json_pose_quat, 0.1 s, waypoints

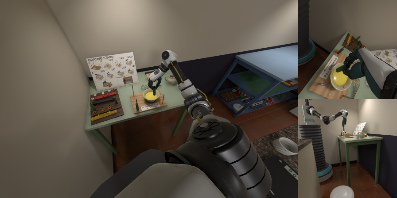R 466 -398 1058, 0 0 -100, 29 96 0, 11, tips 15 35 124, 24 62 125, 6 60 125, -10 43 56, -22 42 51. Base. Head -36 49. Camera 53 -47 1549, 53 -39 -75, -59 -81 0
{"arm": {"position": [0.466, -0.398, 1.058], "rotation": [0.001, -0.149, -0.989, -0.001], "gripper": 0.011, "thumb": [0.015, 0.035, 0.124], "index": [0.024, 0.062, 0.125], "middle": [0.006, 0.060, 0.125], "ring": [-0.010, 0.043, 0.056], "little": [-0.022, 0.042, 0.051]}, "base": [0.000, 0.000, 0.000], "head": [-0.626, 0.851]}

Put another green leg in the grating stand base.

{"arm": {"position": [0.468, -0.402, 1.056], "rotation": [-0.001, -0.152, -0.988, 0.000], "gripper": 0.000, "thumb": [0.016, 0.048, 0.119], "index": [0.023, 0.054, 0.122], "middle": [0.006, 0.052, 0.122], "little": [-0.021, 0.042, 0.050]}, "base": [0.000, 0.006, -0.027], "head": [-0.623, 0.851]}
